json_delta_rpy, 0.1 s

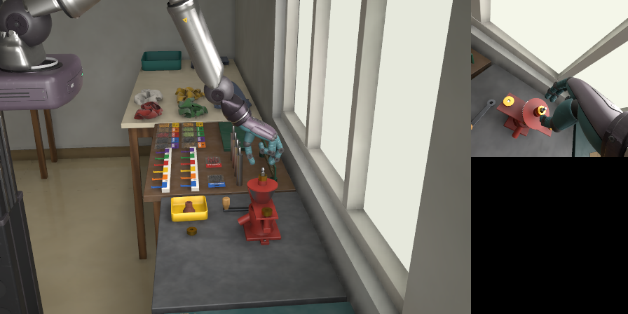R 626 26 226, 2 2 -100, 100 -1 2, 37, tips 15 21 124, 24 73 126, 7 73 125, -10 41 65, -21 39 59. Base. Camera 423 -1215 751, 10 92 -38, 99 -10 0

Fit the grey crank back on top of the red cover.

{"arm": {"position": {"x": -9.5, "y": 13.9, "z": -8.1}, "grip": 0.38}}
